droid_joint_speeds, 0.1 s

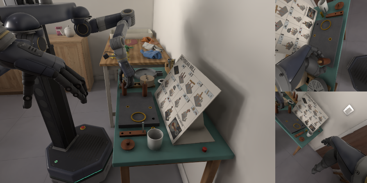R joints 75 89 -42 61 94 -107 -45, 440 -509 1094, 0 0 -100, 82 57 0, 96, tips 15 -12 123, 21 106 124, 4 106 125, -13 107 122, -28 104 102. L joints 28 98 -107 110 72 -60 63, 401 46 842, -25 12 -96, -87 41 28, 33, tips 15 -23 124, 24 -70 125, 6 -71 125, -10 -41 65, -21 -39 59. Torso joints 503. Base. Camera 707 -766 1301, -23 83 -51, 97 26 -1

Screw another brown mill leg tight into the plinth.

[0.00, 0.00, 0.00, 0.01, 0.00, 0.00, 0.01, 0.00, 0.000, 0.000, 0.000, 0.000, 0.000, 0.000, 0.000, 0.000, 0.000, 0.000, 0.000, 0.000, 0.000, 0.000, 0.000, -0.36, -0.13, 0.11, -0.04, -0.10, -1.01, 2.27, 0.66, 0.000, 0.000, 0.000, 0.000, 0.000, 0.000, 0.000, 0.000, 0.000, 0.000, 0.000, 0.000, 0.000, 0.000, 0.000, 0.001, 0.000, 0.000, 0.00]
